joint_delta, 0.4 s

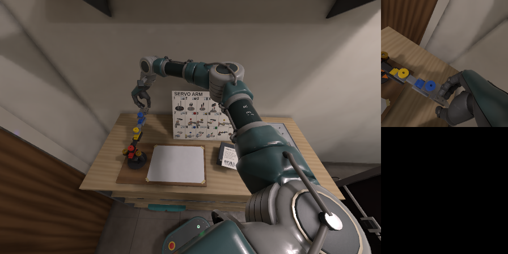R joints 92 27 -98 58 109 -58 -27, 693 -84 240, -10 -9 -99, 59 79 -13, 20, tips 15 29 125, 24 64 125, 6 64 125, -10 40 61, -22 40 55. Torso joints 768. Base. Head -29 50. Camera 122 -41 685, 56 -31 -77, -49 -87 0

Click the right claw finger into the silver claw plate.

R516488482501480470518499t500500500i500500500m500500500r500500504l501499505 B500500500 E500500
